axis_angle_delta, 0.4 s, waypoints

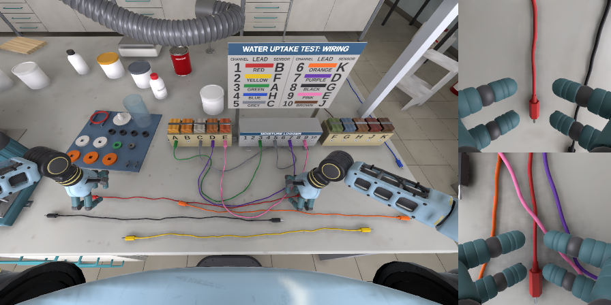R 354 -223 9, -4 28 -96, 99 15 0, 15, tips 19 -16 109, 19 16 109, -19 15 109, -19 -16 109. L 353 449 37, 0 0 -100, -100 3 0, 29, tips 19 22 109, 19 -23 109, -19 -22 109, -19 22 109. Base. Head 0 56. Camera 123 1 644, 56 0 -83, 0 -100 0

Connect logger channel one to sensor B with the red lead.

right position: 0.0 0.1 -1.2; rotation: 1.00 0.05 0.01 0.3; gripper: 1.4; thumb: 0.0 0.0 0.0; index: 0.0 0.0 0.0; middle: 0.0 0.0 0.0; ring: 0.0 0.0 0.0
left position: 0.0 0.0 0.0; gripper: 2.9; thumb: 0.0 0.0 0.0; index: 0.0 0.0 0.0; middle: 0.0 0.0 0.0; ring: 0.0 0.0 0.0
head: 0.1 -0.1
